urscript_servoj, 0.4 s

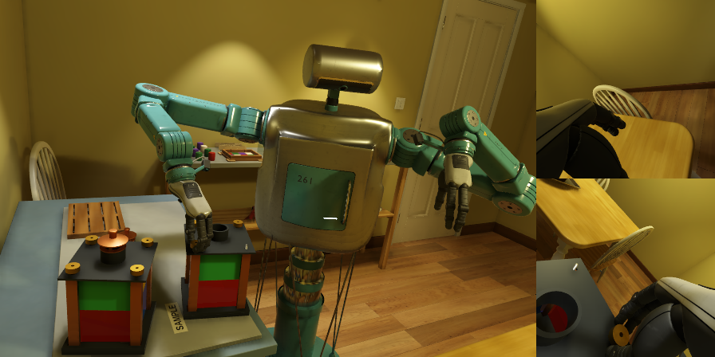R joints 122 65 -122 111 98 -41 -3, 495 -253 981, -1 0 -100, 70 71 -1, 24, tips 15 27 124, 24 66 125, 7 66 125. L joints 61 65 -17 143 76 -110 58, 379 285 1100, 0 0 -100, -100 0 0, 96, tips 15 12 123, 21 -106 124, 4 -106 125. Torso joints 288. Base. Camera 1240 -11 1384, -95 -12 -29, -16 98 11
servoj([2.1324, 1.1263, -2.1234, 1.9400, 1.7121, -0.7126, -0.0557]) # right
rq_move(190) # right
set_thumb([0.015, 0.027, 0.124]) # right
set_index([0.024, 0.066, 0.125]) # right
set_middle([0.007, 0.066, 0.125]) # right
servoj([1.0699, 1.1317, -0.2933, 2.4986, 1.3225, -1.9135, 1.0114]) # left
rq_move(0) # left
set_thumb([0.015, 0.012, 0.123]) # left
set_index([0.021, -0.106, 0.124]) # left
set_middle([0.004, -0.106, 0.125]) # left
set_torso([0.288])
set_base([0.000, 0.000, 0.0000])

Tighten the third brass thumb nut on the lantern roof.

servoj([1.9157, 0.9989, -1.8903, 1.5877, 2.2504, -1.0796, -1.1144]) # right
rq_move(189) # right
set_thumb([0.016, 0.027, 0.124]) # right
set_middle([0.007, 0.065, 0.125]) # right
servoj([1.0698, 1.1321, -0.2928, 2.4980, 1.3229, -1.9132, 1.0106]) # left
set_base([0.000, 0.000, -0.0003])
